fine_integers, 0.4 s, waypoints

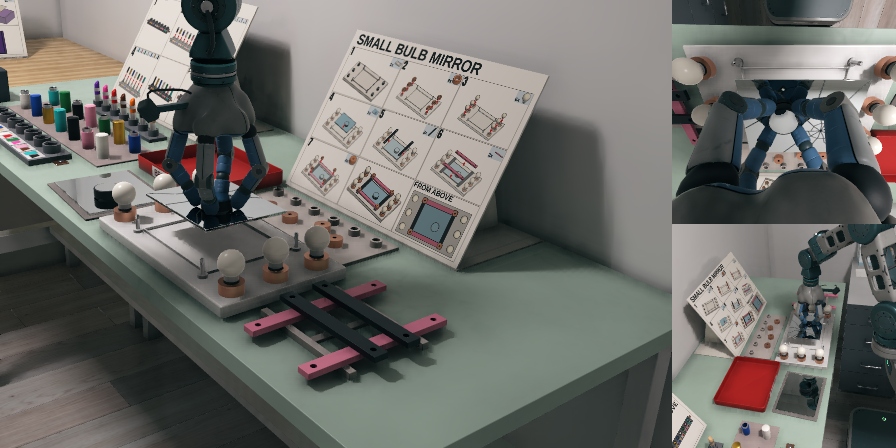R 471 -118 96, 0 0 -100, 70 72 0, 36, tips 0 -28 157, 27 0 157, 0 28 157, -28 0 157. Camera -68 -1047 501, 58 72 -38, 79 -62 4
47126,-11818,9631,11773,29108,-40,3644,0,-2775,15666,2707,0,15666,0,2770,15711,-2847,0,15713

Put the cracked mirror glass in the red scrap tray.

51740,-3390,11865,11815,29125,-10,2122,0,-675,14674,-299,0,13965,100,-445,13904,358,0,13912
